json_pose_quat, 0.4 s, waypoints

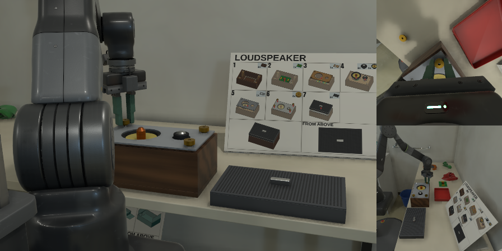R 522 159 125, 0 0 -100, 86 -52 0, 23. Base. Camera -392 -328 381, 91 32 -26, 32 -95 -1
{"arm": {"position": [0.522, 0.159, 0.125], "rotation": [0.001, 0.871, 0.492, -0.002], "gripper": 0.023}, "base": [0.000, 0.000, 0.000]}

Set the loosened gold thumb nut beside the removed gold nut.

{"arm": {"position": [0.522, 0.160, 0.142], "rotation": [0.001, 0.876, 0.482, -0.002], "gripper": 0.000}}
